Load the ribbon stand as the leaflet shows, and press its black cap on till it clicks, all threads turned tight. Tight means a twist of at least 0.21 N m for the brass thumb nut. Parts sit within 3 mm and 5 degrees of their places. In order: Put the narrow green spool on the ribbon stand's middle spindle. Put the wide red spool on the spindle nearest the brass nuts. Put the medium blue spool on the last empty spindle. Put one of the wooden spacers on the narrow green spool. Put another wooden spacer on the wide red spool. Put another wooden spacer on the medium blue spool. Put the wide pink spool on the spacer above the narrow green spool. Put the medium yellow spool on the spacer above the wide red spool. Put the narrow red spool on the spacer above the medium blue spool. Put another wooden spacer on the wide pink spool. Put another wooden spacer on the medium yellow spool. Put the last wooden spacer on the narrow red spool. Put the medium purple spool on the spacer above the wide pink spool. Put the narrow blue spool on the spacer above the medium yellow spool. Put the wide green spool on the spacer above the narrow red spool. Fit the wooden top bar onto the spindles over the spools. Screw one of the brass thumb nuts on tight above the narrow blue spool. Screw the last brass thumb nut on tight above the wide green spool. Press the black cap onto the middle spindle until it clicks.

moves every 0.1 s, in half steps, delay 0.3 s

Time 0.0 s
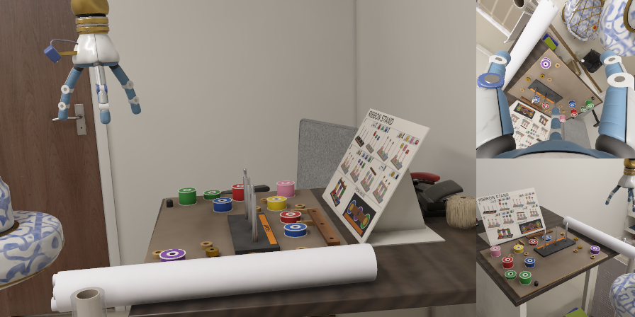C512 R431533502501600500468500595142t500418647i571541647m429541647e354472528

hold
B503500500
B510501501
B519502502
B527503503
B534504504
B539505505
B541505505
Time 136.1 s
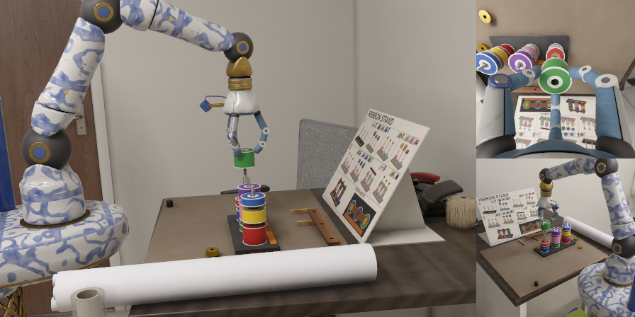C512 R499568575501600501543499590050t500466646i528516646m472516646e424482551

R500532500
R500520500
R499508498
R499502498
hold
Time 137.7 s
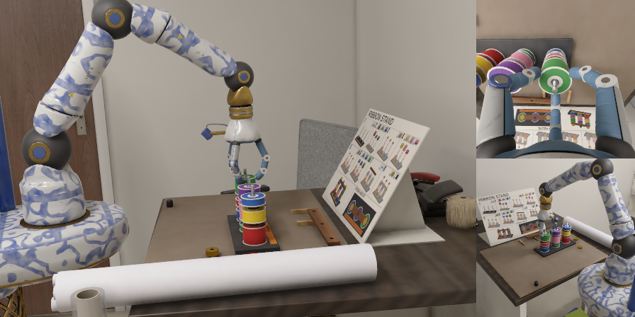C512 R499586576501600500543499590050t500466646i528516646m472516646e430485551

Rt500498500i502501500m498501500
Rt500495500i505503500m495503500
Rt500497500
Rt500497500i504502500
hold
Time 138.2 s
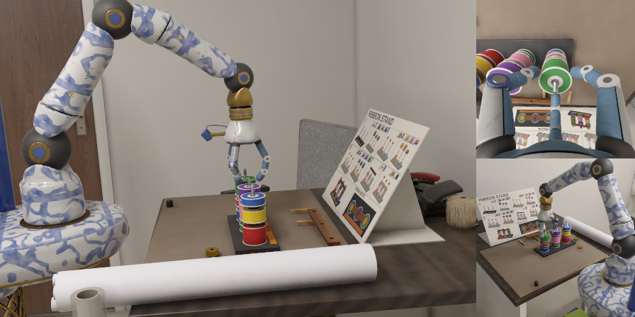C512 R499586575501600500543499590056t500463646i531518646m469518646e430485551

R500498500
R500484500t500499501
R504468499
R518454491
R535450484500502500500t500502500i498499500m502499500
R546470478500506500500t500505500i496498501m504498501
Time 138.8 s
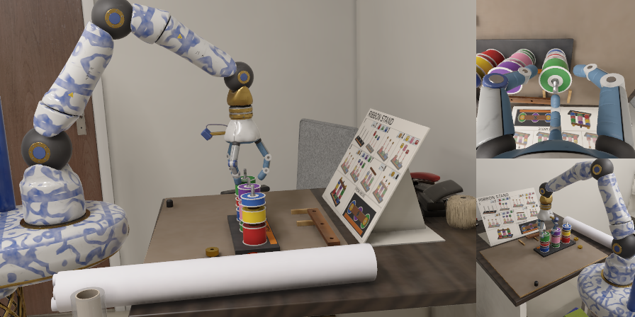C512 R499585575501600500543499590065t500459646i535520646m465520646e429485551

R549498479500514500500t500505500
R549516479503524500500t500501500i499500500m501500500
R547524480504530499500t500505499i494496498m506496498
R546528478502534499500t500502500i499499500m502499500
R545530480503534500500t500505499i494497499m506497499
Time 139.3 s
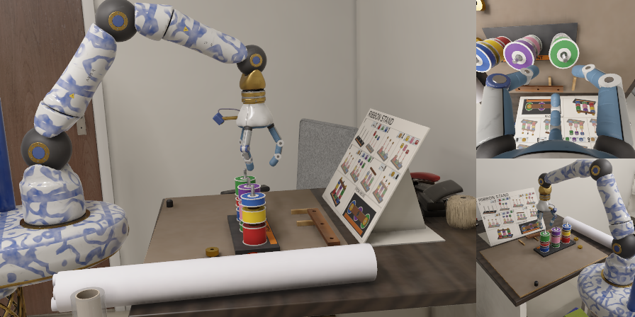C512 R510577571501600501550499586058t500463647i532518647m468518647e435489550

R544532482504534499500t500500501i501501501m499501501
R543532481503534498500t500499500
R543532481503534500500
R543532481503534500500t500499500
R543534481503534500500
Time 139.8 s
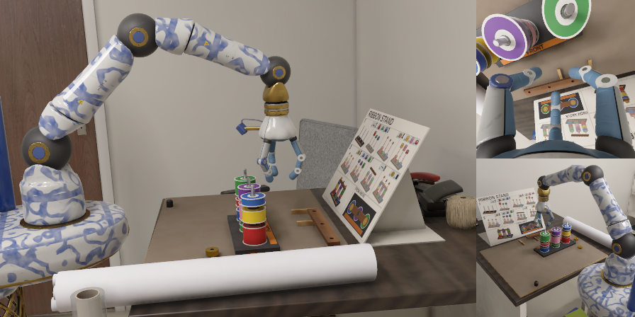C512 R521584566501600504573497568049t500467646i528516646m472516646e444497549

R541534482503534500500
R540534480503534500500
R539532482503534500500
R537530483503534500500
R534530485503532500500
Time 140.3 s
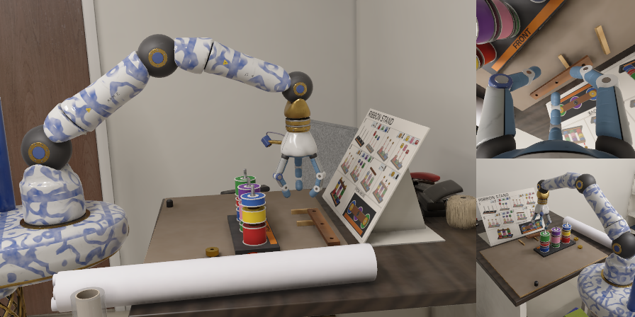C512 R533594560501600506591497540054t500465647i530517647m470517647e455509549

R528526487503524500500
R524522489501516502500
R518520491500508500500
R515518494
hold
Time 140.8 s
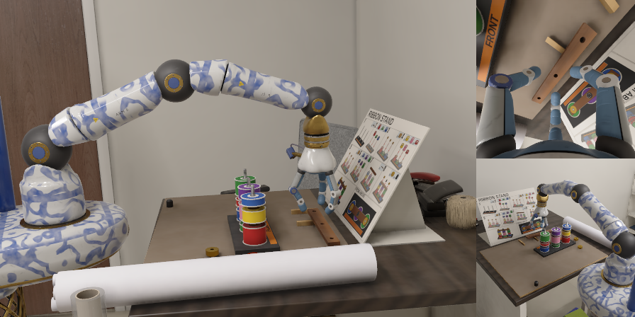C512 R543602556501600509599498512054t500465647i530517647m470517647e462523548

R502502499
hold
hold
R500514500
R501530502
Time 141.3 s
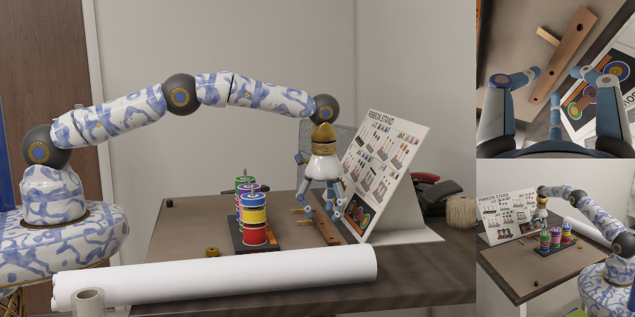C512 R546606555501600509600498508054t500465647i530517647m470517647e465530547

R503534500
R500528500
R500516500
hold
hold
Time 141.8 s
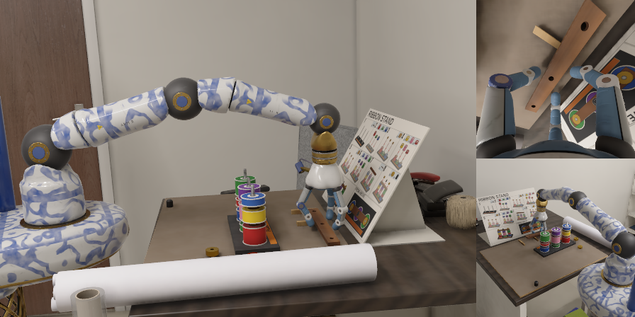C512 R546612555501600509600498508054t500465647i530517647m470517647e466532547

Rt500503500i497498500m503498500
Rt500508500i493496500m508495500
Rt500512500i489494500m511494500
Rt500506500i495497500m505497500
Rt500503499i495497498m505497498
Rt500506497i494495496m506495496
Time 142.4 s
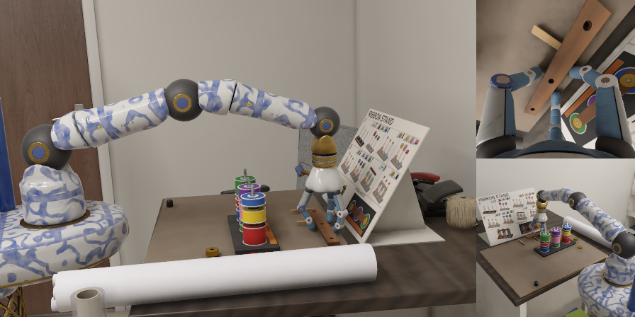C512 R546613555501600509600498508048t500468647i528516647m473516647e466533547

R499498498
R497486500t500509497i495495498m506494498
R493470500m504495499
R473450500i495495498m505495498
R453434500t500508498
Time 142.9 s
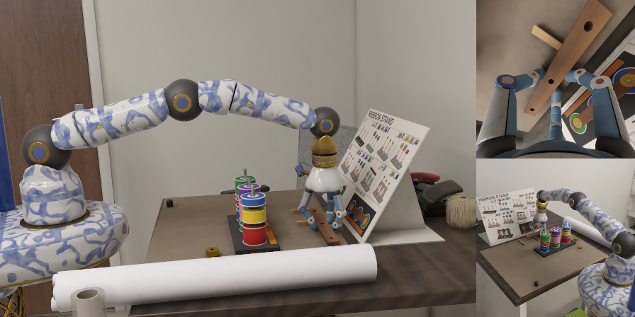C512 R546613555501600509600498508033t500473646i520513645m481513645e466533547

R437426499498500501500
R433428500495500504500
R430430499494500502500
R428432501494500502500
R427432499
